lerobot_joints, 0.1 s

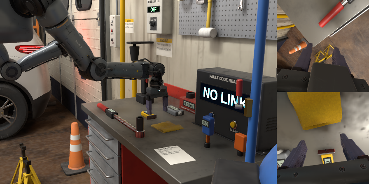R joints 33 4 8 55 19 -86 -90, 608 -361 66, 5 -2 -100, -89 46 -5, 82. L joints 21 -1 -24 99 -24 -101 -33, 545 67 216, 37 6 -93, -92 -16 -37, 50. Torso joints 618. Base. Camera -639 -1143 493, 79 57 -22, 58 -81 0
{"right_j1.pos": 33.2, "right_j2.pos": 4.4, "right_j3.pos": 7.9, "right_j4.pos": 55.2, "right_j5.pos": 18.7, "right_j6.pos": -85.6, "right_j7.pos": -90.4, "right_grip.pos": 87, "left_j1.pos": 20.7, "left_j2.pos": -1.4, "left_j3.pos": -23.5, "left_j4.pos": 98.7, "left_j5.pos": -24.5, "left_j6.pos": -100.9, "left_j7.pos": -33.1, "left_grip.pos": 54, "t1.pos": 617.7, "forward.pos": 0.0, "left.pos": 0.0, "turn_left.pos": 0.0}

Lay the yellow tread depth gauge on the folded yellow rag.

{"right_j1.pos": 33.4, "right_j2.pos": 4.4, "right_j3.pos": 7.7, "right_j4.pos": 55.0, "right_j5.pos": 18.8, "right_j6.pos": -85.8, "right_j7.pos": -90.2, "right_grip.pos": 87, "left_j1.pos": 20.7, "left_j2.pos": -1.3, "left_j3.pos": -23.5, "left_j4.pos": 98.8, "left_j5.pos": -24.5, "left_j6.pos": -100.9, "left_j7.pos": -33.1, "left_grip.pos": 54, "t1.pos": 617.7, "forward.pos": 0.0, "left.pos": 0.0, "turn_left.pos": 0.0}
